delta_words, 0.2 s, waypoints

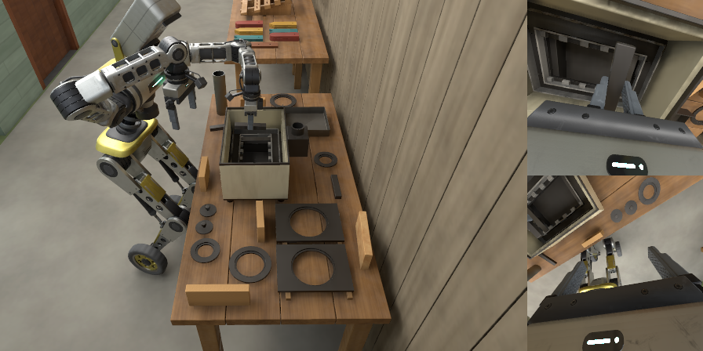R -249 645 977, 0 100 0, -29 0 -96, 110. L -57 860 1231, -5 100 -2, 0 2 100, 26. Base. Camera 1065, 0 68 73, 100 1 0

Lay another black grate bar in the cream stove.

R right 0 tipaway 0 L right 12 down 38 near 41 tipaway 0 close 26
